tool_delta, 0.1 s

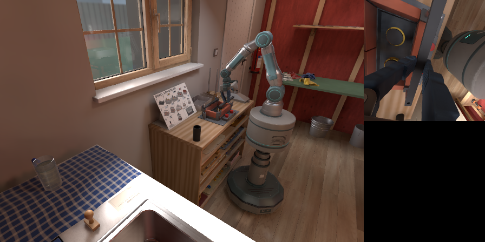R 416 675 1612, 17 98 -12, 78 -20 -59, 19. Base. Camera 822, 0 48 88, 100 -1 0

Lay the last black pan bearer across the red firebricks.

R481494501500500500481 B500500500
